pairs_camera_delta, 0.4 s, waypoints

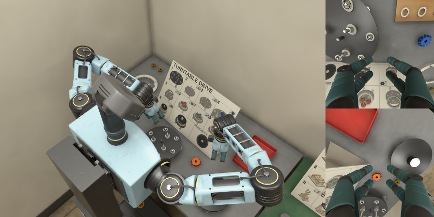R 239 194 1306, 4 61 79, -25 77 -59, 30, tips 19 -23 131, 19 23 131, -19 23 131, -19 -23 131. L -39 40 1479, 20 49 85, -68 -56 48, 30, tips 18 23 131, 19 -23 131, -19 -23 131, -19 22 131. Base. Camera 1310, -4 -61 -79

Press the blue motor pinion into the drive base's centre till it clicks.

R: position x=+0 y=+0 z=+0 rotation rx=+0.0 ry=+0.1 rz=+0.0 grip=+1 thumb thumb_x=+0 thumb_y=+0 thumb_z=+0 index index_x=+0 index_y=+0 index_z=+0 middle middle_x=+0 middle_y=+0 middle_z=+0 ring ring_x=+0 ring_y=+0 ring_z=+0 | L: position x=-109 y=-50 z=+98 rotation rx=-7.3 ry=-5.2 rz=+7.4 thumb thumb_x=+0 thumb_y=+1 thumb_z=+0 index index_x=+0 index_y=+0 index_z=+0 middle middle_x=+0 middle_y=+0 middle_z=+0 ring ring_x=+0 ring_y=+0 ring_z=-1 | base forward=+0 left=+0 turn_left=+0.0
